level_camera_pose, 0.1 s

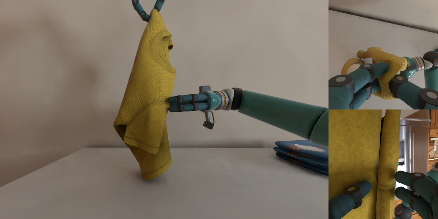R 16 -13 350, -92 9 -37, 37 -1 -93, 30, tips 0 -24 145, 12 23 147, -12 22 147. L -38 -269 386, 20 92 34, 97 -23 6, 0, tips 0 6 145, 12 -2 146, -12 -5 147. Base. Head 0 0. Camera 990, 0 0 100, 100 0 0
R504497338408509463537499407030t500500500i500500500m500500500 L490433347520592534597477506000t500500500i500500500m500500500 B500500500 E500500

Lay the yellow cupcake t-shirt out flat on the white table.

R503497337408509463537499407018t500510497i500492497m500492497 Lt500470480i500523486m500526484
